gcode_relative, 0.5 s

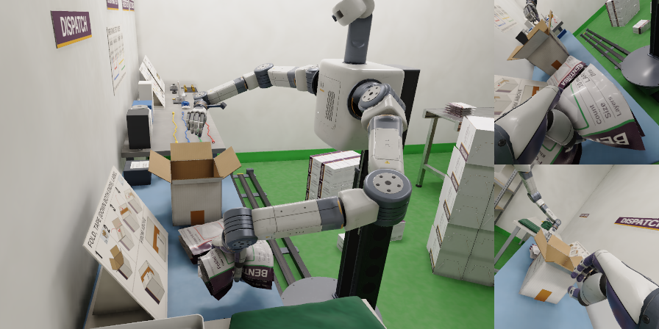R 533 -361 233, 15 58 -80, 19 78 60, 16, tips 15 31 124, 21 62 126, 4 62 125, -12 63 122, -28 65 109. L 509 368 88, 0 0 -100, -4 100 0, 42, tips 15 -17 124, 21 -74 126, 4 -74 125, -13 -74 121, -28 -78 109. Base. Camera 655 1118 702, -21 -90 -38, -98 21 3

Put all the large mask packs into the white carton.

T2 G91 G1 X8.0 Y-56.0 Z95.2 A0.5 B0.1 C12.1 S5.8
T2 M100 (thumb) 1.2 -18.5 -4.2
T2 M100 (index) 0.0 13.8 -2.9
T2 M100 (middle) -0.5 9.4 -2.0
T2 M100 (ring) -0.1 9.0 0.5
T2 M100 (little) -0.6 7.0 -0.3
